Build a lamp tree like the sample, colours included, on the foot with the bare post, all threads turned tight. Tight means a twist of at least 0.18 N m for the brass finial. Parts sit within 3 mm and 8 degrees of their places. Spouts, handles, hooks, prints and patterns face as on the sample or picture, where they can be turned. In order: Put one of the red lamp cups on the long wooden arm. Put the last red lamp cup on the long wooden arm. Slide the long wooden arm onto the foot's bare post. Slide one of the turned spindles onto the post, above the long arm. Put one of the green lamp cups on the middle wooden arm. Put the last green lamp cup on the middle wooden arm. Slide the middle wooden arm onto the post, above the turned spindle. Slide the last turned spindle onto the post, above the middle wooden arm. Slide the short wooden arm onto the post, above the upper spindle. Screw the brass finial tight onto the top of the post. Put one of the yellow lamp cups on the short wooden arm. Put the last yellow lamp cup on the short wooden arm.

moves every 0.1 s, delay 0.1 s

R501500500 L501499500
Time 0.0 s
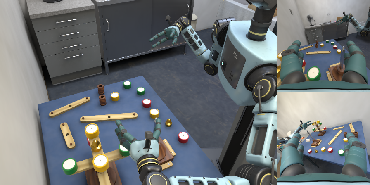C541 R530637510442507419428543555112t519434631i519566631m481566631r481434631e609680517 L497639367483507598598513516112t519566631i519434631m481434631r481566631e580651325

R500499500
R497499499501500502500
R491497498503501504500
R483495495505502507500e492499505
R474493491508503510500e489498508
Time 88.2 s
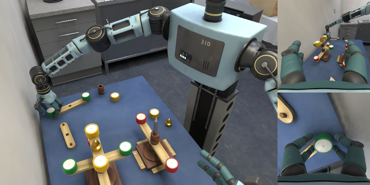C541 R389697445499600499401499513053t519465631i519534631m481534631r481466630e455614474 L527621314423507563563513576112t519566631i519434631m481434631r481566631e618633337

R502494502
R503489503
R505484505r500504500
R508482506499502501500r500507500
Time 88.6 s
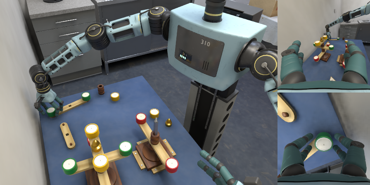C541 R390694445499600499401499513052t519466631i519534631m481534631r481458631e454611479 L527621314423507563563513576112t519566631i519434631m481434631r481566631e618633337

R509483508497507502500r500508500
R511485509495512502500
R512487510493517503500e502482536
R513488510492519504500e505484538
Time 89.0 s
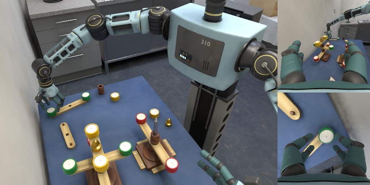C541 R393689448495600495403497525052t519466631i519534631m481534631r481465631e454605492 L527621314423507563563513576112t519566631i519434631m481434631r481566631e618633337

R515490510491520504500
R516492511491521504500
R516493511491521505500
R516496512491521505500
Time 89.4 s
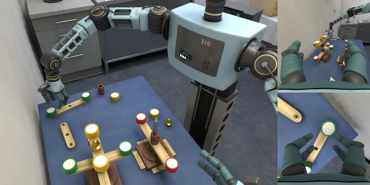C541 R398686451487598486413495549052t519466631i519534631m481534631r481466631e457601506 L527621314423507563563513576112t519566631i519434631m481434631r481566631e618633337

R516498512491521505500
R516501512491521504500
R516503511491521504500
R515506510491519504500
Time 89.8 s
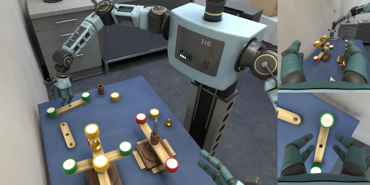C541 R403686455477595481428497570052t519466631i519534631m481534631r481466631e463600516 L527621314423507563563513576112t519566631i519434631m481434631r481566631e618633337

R514509509492516504500
R511509507494512503500
R507505505
hold
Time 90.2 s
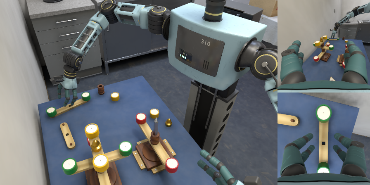C541 R407689457469593478441500581052t519466631i519534631m481534631r481466631e466601521 L527621314423507563563513576112t519566631i519434631m481434631r481566631e618633337

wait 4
R501500501
R500500501
hold
hold
hold
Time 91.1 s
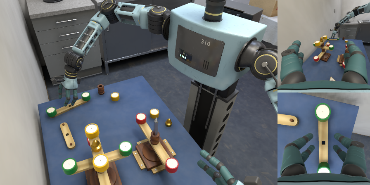C541 R407689457469593478441500581052t519466631i519534631m481534631r481466631e466601522 L527621314423507563563513576112t519566631i519434631m481434631r481566631e618633337

R500508499m500499500
R499516497t500507499i500490499m500489498r500511498
R498521497t500503500i500497500m500497500r500504500
R498519497t500510499i500485498m500486498r500515498
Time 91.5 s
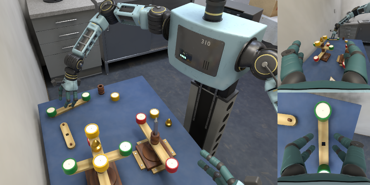C541 R406693457470593478441500581043t519470630i519529630m481528630r481471630e465602519 L527621314423507563563513576112t519566631i519434631m481434631r481566631e618633337

R498515498500500500500t500499501i500501501m500502501r500498501
R499510499
Ri500506501
hold
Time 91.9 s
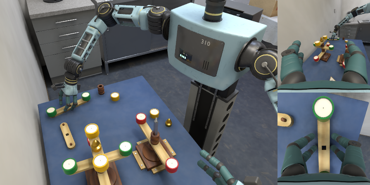C541 R405698456470593478441500581043t519470631i519529631m481529631r481471631e463603516 L527621314423507563563513576112t519566631i519434631m481434631r481566631e618633337

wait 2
Rm500493500r500507500
Rm500488500r500512500
Rm500482496r500518496
Rm500482495r500518495
